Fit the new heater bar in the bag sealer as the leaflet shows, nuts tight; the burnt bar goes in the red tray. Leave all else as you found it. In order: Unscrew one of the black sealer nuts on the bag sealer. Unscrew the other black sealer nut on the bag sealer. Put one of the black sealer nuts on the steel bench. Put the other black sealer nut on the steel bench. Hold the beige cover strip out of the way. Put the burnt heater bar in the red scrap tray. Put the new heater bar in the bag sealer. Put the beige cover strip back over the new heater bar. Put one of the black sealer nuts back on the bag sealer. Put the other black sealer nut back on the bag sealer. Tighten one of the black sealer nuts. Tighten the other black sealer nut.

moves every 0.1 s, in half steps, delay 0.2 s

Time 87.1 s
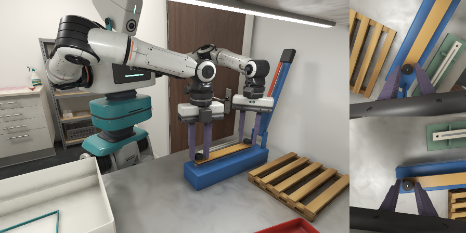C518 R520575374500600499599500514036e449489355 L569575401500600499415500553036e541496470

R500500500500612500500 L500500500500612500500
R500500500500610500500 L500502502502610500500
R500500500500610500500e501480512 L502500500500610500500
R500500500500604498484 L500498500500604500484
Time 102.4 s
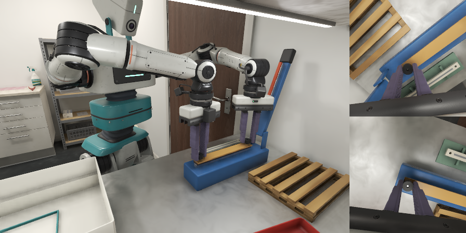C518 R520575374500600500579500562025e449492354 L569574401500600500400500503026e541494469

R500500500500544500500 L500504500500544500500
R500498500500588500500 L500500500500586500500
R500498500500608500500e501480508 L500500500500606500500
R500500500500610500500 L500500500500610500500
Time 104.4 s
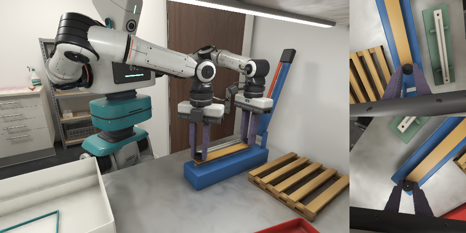C518 R520575374500600500597500475025e449489355 L569575401500600500442500582026e542496470

R500500500500388500500 L500498498500388500500
R500500500500396500511 L500498498500396500511e493490495
R500500500500434500500 L500498498500434500500
R500500500500482500500 L500500500500482500500
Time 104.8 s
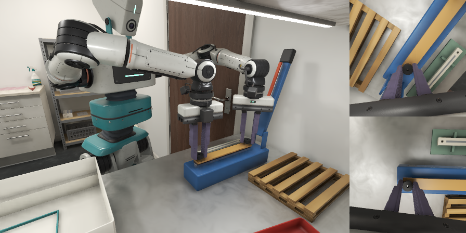C518 R520574374500600500589500546025e449491354 L569575401500600500403500522026e541495470

R500500500500540500500 L500500500500540500500
R500500500500588500500e503482508 L500500500500588500500
R500500500500608500500 L500502500500608502500
R500500500500612500500 L500502502500610500500
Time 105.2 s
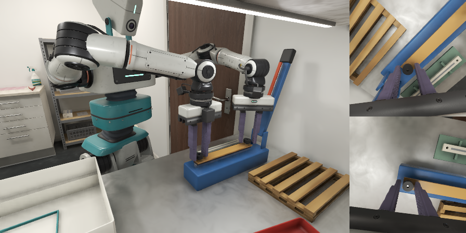C518 R519574374500600500594500534036e449491354 L569574400500600500406500535037e541495469

R500500500500612500500 L500500500500610500500
R500500500500610500500e503482510 L500500500500612500500e500504500
R500500500500610500500 L500500500500612500500
R500498500500612500500 L500500500500612500500
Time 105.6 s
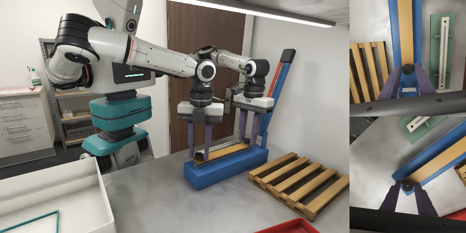C518 R519575374500600500588500453036e449488356 L569575401500600500463500593037e542497470

R500500500500612500500 L500500500500610500500
R500500498500604498476e501476512 L500500500500602500476
R500500500500566498500 L500500502500566500500
R500498502500518500500 L500500500500520500500
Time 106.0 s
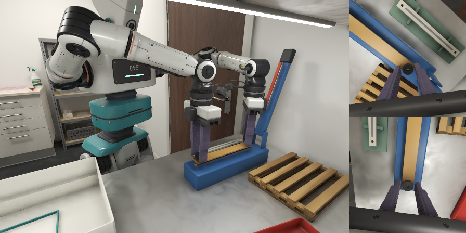C518 R519575374500600500534500406036e450485358 L569574401500600500534500594037e542498470

R500500502500460500500 L500500500500460500500
R502500500500412500500 L500500500502412500500
R500500500500392500500 L500500500502392500500
R500498500500388500500 L500498500500390500500e496486496
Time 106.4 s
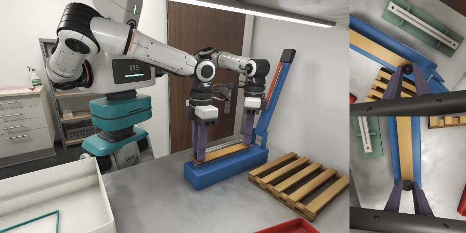C518 R519574374500600499546499411025e450485358 L569574401500600500522500598026e542498470

R500498500500388500500 L500498500500388500500
R500498500500390500500e501514494 L500496500500388500500
R500498500500390502500 L500498500500390500500
R500498500500388500500 L500498500500390500500
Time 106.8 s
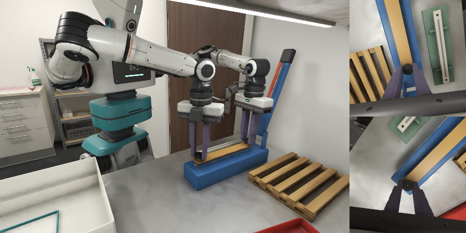C518 R519574374501600500594499465025e449488355 L569574401500600500451500587026e542496470

R500498500500388500500 L500498498500388500500
R500498500500396500500e500510496 L500496498500396500500
R500500500498436500500 L500498500500436498500
R500500500498478500500 L500498500498478498500
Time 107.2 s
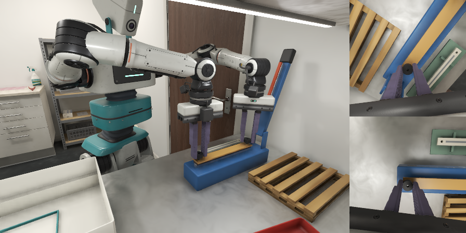C518 R519573374500600500584499554025e448492354 L569574401500600500401500514026e541495469

L500500500500496500500
hold
hold
R500496500 L500496500
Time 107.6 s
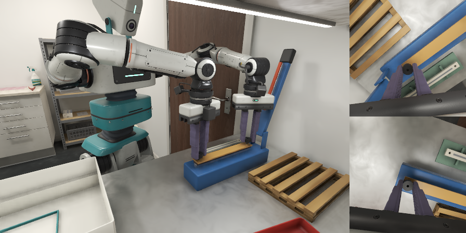C518 R519573374500600499579500562025e448492354 L569573401500600500400500503026e541494469

R500490500 L500490500
R500484500 L500484500
R500480500 L500480500
R496482496 L496482502
